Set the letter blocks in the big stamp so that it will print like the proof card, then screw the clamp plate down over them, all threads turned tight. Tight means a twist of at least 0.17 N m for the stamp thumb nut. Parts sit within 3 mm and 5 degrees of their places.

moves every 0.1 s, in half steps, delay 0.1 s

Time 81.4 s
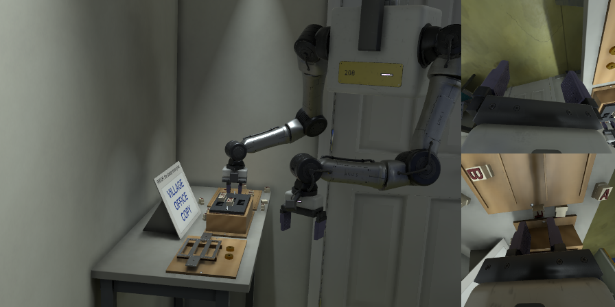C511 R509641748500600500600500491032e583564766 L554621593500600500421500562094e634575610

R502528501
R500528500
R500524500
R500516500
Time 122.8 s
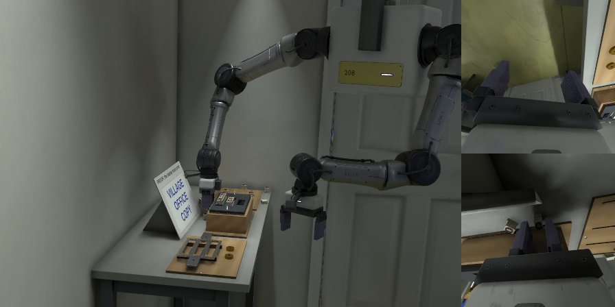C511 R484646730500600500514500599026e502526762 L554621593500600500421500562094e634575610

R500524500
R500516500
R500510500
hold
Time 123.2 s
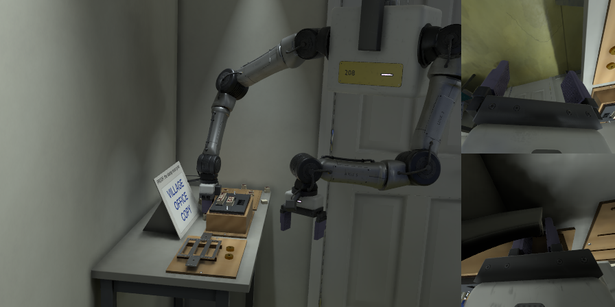C511 R484650730500600500514500599026e503531761 L554621593500600500421500562094e634575610

hold
R500500500500500500474
hold
hold
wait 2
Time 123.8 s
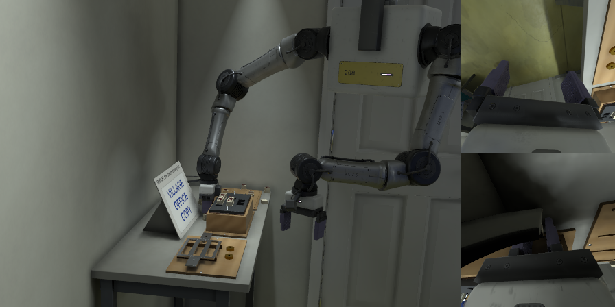C511 R484651730500600500514500599022e503531760 L554621593500600500421500562094e634575610

hold
hold
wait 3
R500490500
R500478500
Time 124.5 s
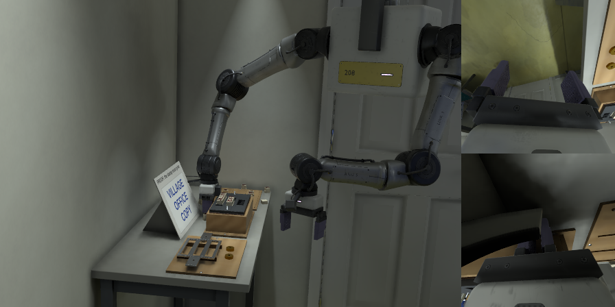C511 R484651730500600500514500599013e503531760 L554621593500600500421500562094e634575610

R497456501
R497436501
R500418500
R503410499500496500500
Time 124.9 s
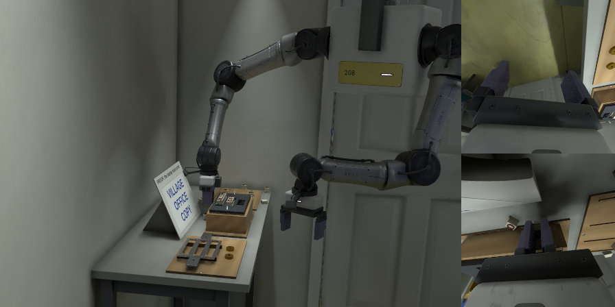C511 R484640730500600500514500599013e501523763 L554621593500600500421500562094e634575610

R506414496500484500500
R510426494498470499500
R517448489497450501500
R525470486497434501500
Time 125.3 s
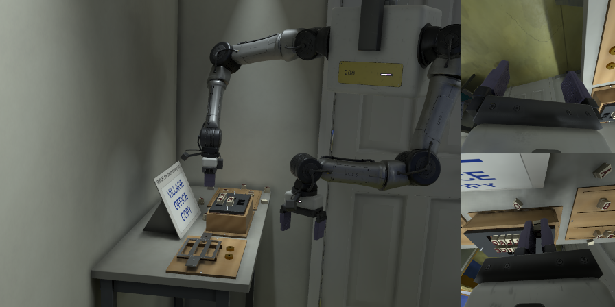C511 R485623729499600500499500600013e497506765 L554621593500600500421500562094e634575610

R529488483497424501500
R529496483496420500500
R529500483496418500500
R530500482496418498500
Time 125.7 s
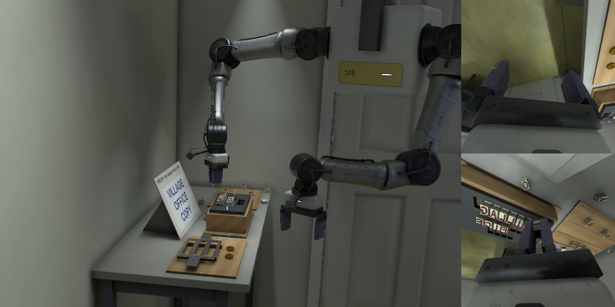C511 R491621726500600497447503584013e496502765 L554621593500600500421500562094e634575610

R530500482496418498500
R530500482496418498500
R531500482496418498500
R531500482497418496500
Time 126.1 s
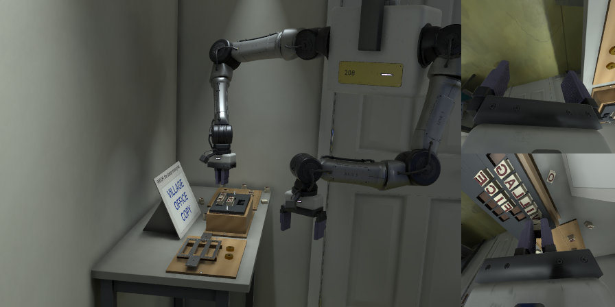C511 R497621722503600495408505540013e496503765 L554621593500600500421500562094e634575610

R531500484497418496500
R531500484499418497500
R529500483499418497500
R529500483499416497500
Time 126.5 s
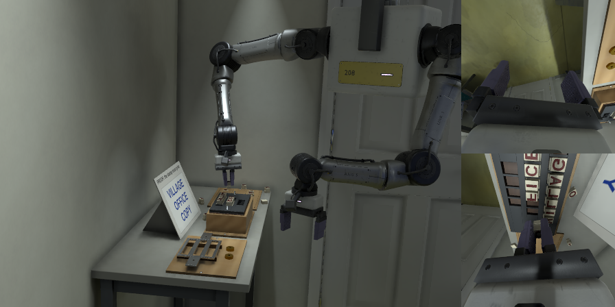C511 R504621719508600498402507482013e496506764 L554621593500600500421500562094e634575610

R531500484499418497500
R531500484500418496500
R530500486500418496500
R528500485502418496500
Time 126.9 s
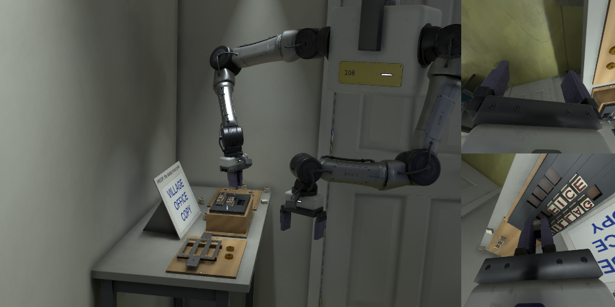C511 R510621716511599503429510430013e497510764 L554621593500600500421500562094e634575610

R527500487502422496500
R524502488502430496500
R519512489501446498500
R511524492500464500500
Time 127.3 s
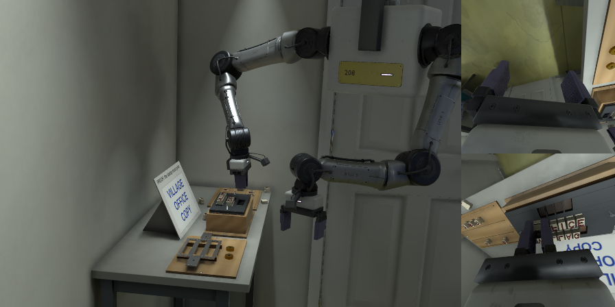C511 R515621713510599510475512404013e497514762 L554621593500600500421500562094e634575610

R506528496500482500500
R503524499
R500518500
R500510500500500500500
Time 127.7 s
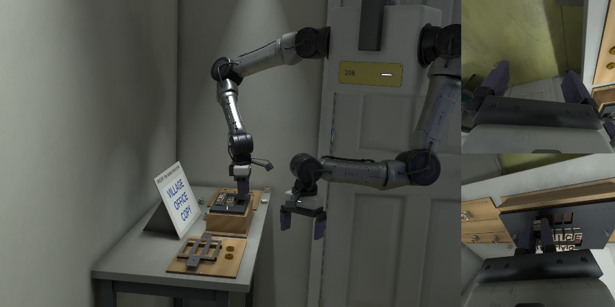C511 R517626712508599511486512402013e498520761 L554621593500600500421500562094e634575610

R500504500
hold
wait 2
R500502500
R500506500
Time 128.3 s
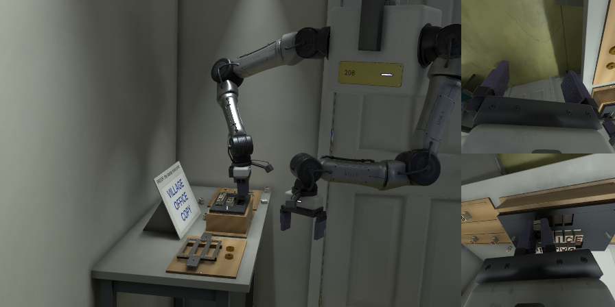C511 R517627712509599511486512402013e498521761 L554621593500600500421500562094e634575610

R500510500
R500510500
R500508500
R500506500
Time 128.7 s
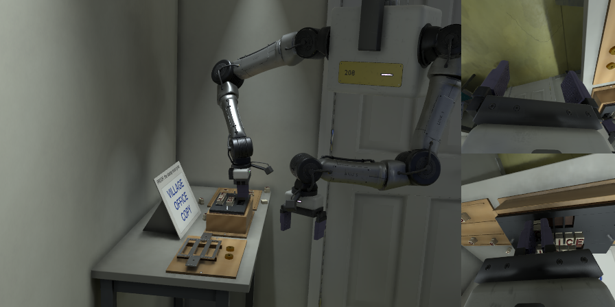C511 R517629712509599511486512402013e499523760 L554621593500600500421500562094e634575610

R498504499
R497502496
R496502495499500502500
R496504498496500503500
